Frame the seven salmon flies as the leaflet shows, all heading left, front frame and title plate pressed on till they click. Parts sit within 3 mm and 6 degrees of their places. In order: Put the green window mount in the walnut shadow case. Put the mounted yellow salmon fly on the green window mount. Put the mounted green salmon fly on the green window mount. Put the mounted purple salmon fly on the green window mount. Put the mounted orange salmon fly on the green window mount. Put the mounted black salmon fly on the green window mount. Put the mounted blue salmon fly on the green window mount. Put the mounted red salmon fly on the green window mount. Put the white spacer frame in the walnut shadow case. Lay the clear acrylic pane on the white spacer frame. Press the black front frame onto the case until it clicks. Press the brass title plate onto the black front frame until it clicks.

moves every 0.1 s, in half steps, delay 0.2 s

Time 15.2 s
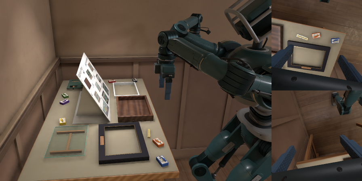C524 R596601623499600500509500400110e558558560 L534603469501600500508500400110e578564410

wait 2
R506498499500504498500
R514496498499510492500
R522494496498516488500
R528492496497522482500
R537488492498528478500
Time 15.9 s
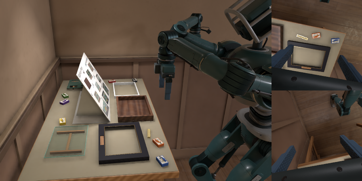C524 R598600622503600499504499400110e557559560 L534603469501600500508500400110e578564411

R545482489500536474500
R550474486501542467500
R554468481502550463500e489534522
R555460475505556459500e489538522
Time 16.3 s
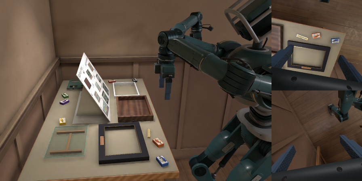C524 R606597620520598496480500402110e555564563 L534603469501600500508500400110e578564411

R553448467508562452500e488550526
R548440458514568447500e491556530
R541430451519572442500e493558532
R531422440526576437500e495564533
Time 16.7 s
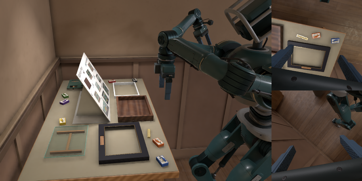C524 R618587614547587486442518420110e553573568 L534603469501600500508500400110e578564410

R515416431533582432500e500566536
R493412420541586427500e502572540
R471412409550588419500e509570543
R447420397555590414500e513574544
